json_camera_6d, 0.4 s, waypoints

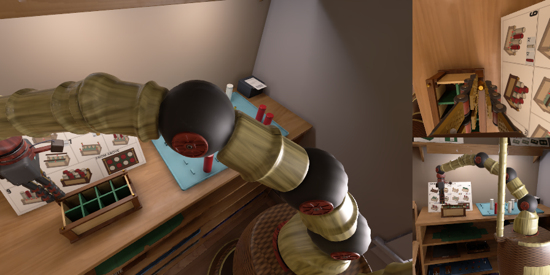R -442 158 557, -8 68 73, -54 -64 55, 11. Base. Camera 1458, 7 -69 -72
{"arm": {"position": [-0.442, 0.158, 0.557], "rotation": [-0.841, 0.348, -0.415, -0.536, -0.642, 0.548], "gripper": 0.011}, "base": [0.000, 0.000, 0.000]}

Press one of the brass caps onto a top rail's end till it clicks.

{"arm": {"position": [-0.443, 0.163, 0.561], "rotation": [-0.841, 0.348, -0.415, -0.536, -0.642, 0.548], "gripper": 0.000}, "base": [0.000, 0.000, 0.000]}
